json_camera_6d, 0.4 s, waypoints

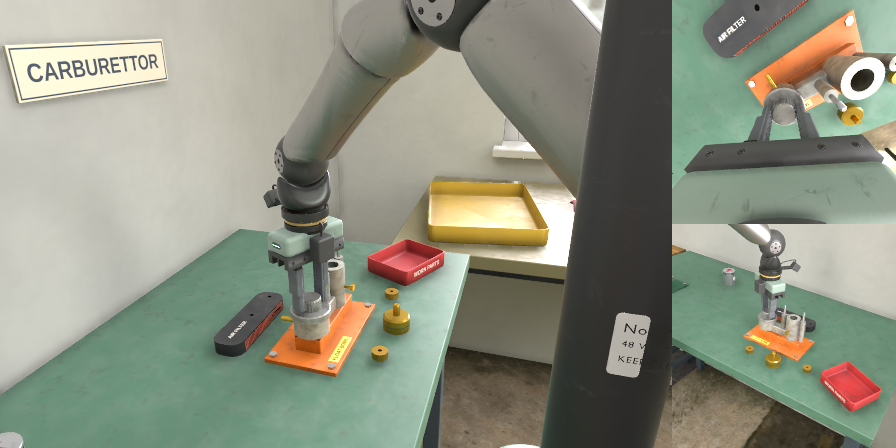R -41 115 780, 3 93 36, 72 -27 64, 34. Camera 482, -3 -93 -36
{"arm": {"position": [-0.041, 0.115, 0.780], "rotation": [-0.694, -0.237, 0.680, 0.720, -0.267, 0.641], "gripper": 0.034}}

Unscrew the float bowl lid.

{"arm": {"position": [-0.040, 0.116, 0.779], "rotation": [-0.915, -0.116, 0.386, 0.401, -0.337, 0.852], "gripper": 0.024}}
